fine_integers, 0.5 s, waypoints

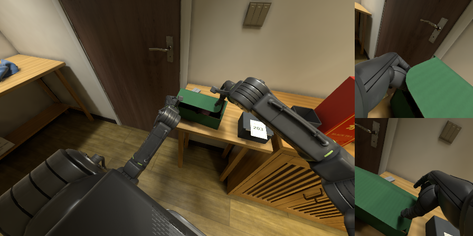R 568 129 179, 21 38 -90, 94 16 29, 40, tips 12 3 105, 12 76 105, 5 36 62, -9 34 56, -18 33 50. L 561 315 92, 91 -16 -39, -17 -98 0, 0, tips 12 -33 104, 14 -42 105, 6 -38 53, -9 -36 47, -18 -35 43. Base. Camera 120 43 508, 57 37 -73, 54 -84 0
56839,12854,17920,-18720,-23333,-6743,4034,1241,307,10493,1235,7557,10532,478,3646,6198,-878,3355,5553,-1820,3287,4976,56110,31508,9196,25300,-2206,16790,0,1224,-3257,10411,1445,-4242,10533,561,-3783,5285,-871,-3590,4726,-1821,-3484,4303,0,0,0

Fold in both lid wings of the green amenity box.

55734,22791,17253,-17807,-26822,-2598,4026,1238,313,10494,1239,7569,10532,476,3647,6207,-884,3356,5557,-1794,3288,4984,56108,31606,9034,25311,-2251,16708,0,1797,-6466,8606,2191,-836,8180,563,-3785,5277,-901,-3536,4690,-1764,-3404,4361,-14,-1,-1
